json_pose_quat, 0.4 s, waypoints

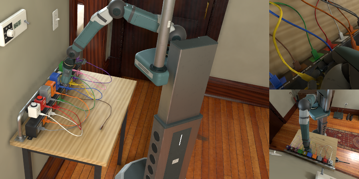R 420 502 126, 66 -4 -75, -64 49 -59, 0, tips 18 36 106, 19 55 108, 7 45 62. Base. Camera -1180 1057 1216, 69 -46 -55, -49 -86 11
{"arm": {"position": [0.420, 0.502, 0.126], "rotation": [0.297, -0.465, 0.811, -0.196], "gripper": 0.000, "thumb": [0.018, 0.036, 0.106], "index": [0.019, 0.055, 0.108], "middle": [0.007, 0.045, 0.062]}, "base": [0.000, 0.000, 0.000]}

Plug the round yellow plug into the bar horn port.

{"arm": {"position": [0.419, 0.502, 0.128], "rotation": [0.298, -0.464, 0.811, -0.197], "thumb": [0.018, 0.046, 0.100], "index": [0.021, 0.045, 0.102]}}
